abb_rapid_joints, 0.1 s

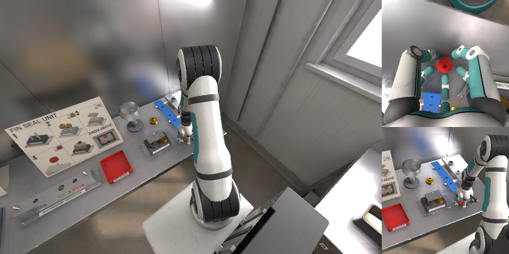R joints 27 36 118 0 26 -71, 462 -205 20, 0 0 -100, 72 69 0, 54, tips 0 -35 147, 33 -11 147, 20 28 146, -21 28 146, -34 -11 147. Torso joints 789. Camera 2 137 831, 49 -40 -77, -63 -78 0
MoveAbsJ [27.1,36.0,118.1,0.2,26.0,-71.2], vmax, fine, tool0;
g_MoveTo 53.6;
Set_thumb [0.0,-34.8,146.9];
Set_index [33.3,-11.1,146.6];
Set_middle [20.4,27.8,146.5];
Set_ring [-20.6,28.2,146.3];
Set_little [-33.6,-10.9,146.6];
Set_torso [789.3];

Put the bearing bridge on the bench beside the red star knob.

MoveAbsJ [27.1,35.3,118.3,0.2,26.5,-71.3], vmax, fine, tool0;
Set_thumb [0.0,-34.6,147.0];
Set_index [33.6,-11.1,146.6];
Set_middle [21.1,28.6,146.1];
Set_ring [-21.0,28.8,146.4];
Set_little [-34.1,-10.8,146.8];
